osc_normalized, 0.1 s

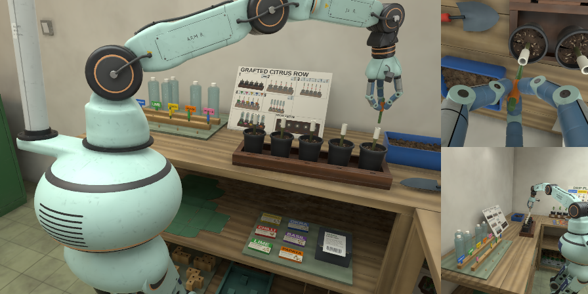R 437 -615 239, 15 -20 -97, 42 90 -12, 8, tips 0 -11 146, 11 6 146, -11 6 146. Base. Camera -594 -481 474, 86 33 -39, 36 -93 2

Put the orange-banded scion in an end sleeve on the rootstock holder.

[0.000, 0.000, 0.000, 0.000, 0.000, 0.000, 1.00, 0.000, 0.000, 0.000, 0.000, 0.000, 0.000, 0.000, 0.000, 0.000, 0.000, 0.000, 0.000]
